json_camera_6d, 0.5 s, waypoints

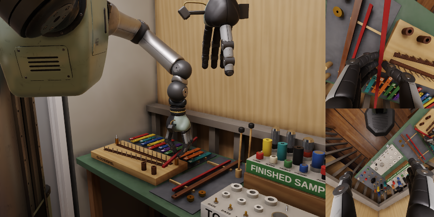R 133 -100 675, 2 97 23, -4 -23 97, 126, tips 0 -75 145, 23 74 147, 0 74 147, -23 74 147. L 61 163 1136, 3 97 23, -91 -7 42, 6, tips 0 13 145, 23 -10 146, 0 -10 147, -23 -11 147. Base. Camera 531, -3 -97 -24
{"right": {"position": [0.133, -0.100, 0.675], "rotation": [-0.999, 0.031, -0.033, -0.040, -0.233, 0.972], "gripper": 0.126, "thumb": [0.000, -0.075, 0.145], "index": [0.023, 0.074, 0.147], "middle": [0.000, 0.074, 0.147], "ring": [-0.023, 0.074, 0.147]}, "left": {"position": [0.061, 0.163, 1.136], "rotation": [-0.421, 0.220, -0.880, -0.907, -0.073, 0.415], "gripper": 0.006, "thumb": [0.000, 0.013, 0.145], "index": [0.023, -0.010, 0.146], "middle": [0.000, -0.010, 0.147], "ring": [-0.023, -0.011, 0.147]}, "base": [0.000, 0.000, 0.000]}

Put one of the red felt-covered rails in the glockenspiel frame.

{"right": {"position": [0.133, -0.100, 0.674], "rotation": [-0.999, 0.032, -0.033, -0.040, -0.234, 0.971], "gripper": 0.126, "thumb": [0.000, -0.075, 0.145], "index": [0.023, 0.074, 0.147], "middle": [0.000, 0.074, 0.147], "ring": [-0.023, 0.074, 0.147]}, "left": {"position": [0.021, 0.159, 1.157], "rotation": [-0.060, 0.231, -0.971, -0.998, 0.008, 0.064], "gripper": 0.000, "thumb": [0.000, 0.006, 0.142], "index": [0.023, -0.006, 0.145], "middle": [0.000, -0.005, 0.145], "ring": [-0.023, -0.007, 0.144]}, "base": [0.000, 0.000, 0.000]}
